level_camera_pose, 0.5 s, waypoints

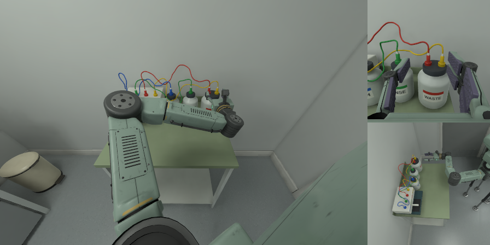R 167 309 578, -3 1 100, 100 -3 3, 70. Base. Head -30 41. Camera 556, 0 66 75, 100 0 0
R542577395497501600600497503070 B500500500 E500500

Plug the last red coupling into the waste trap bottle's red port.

done
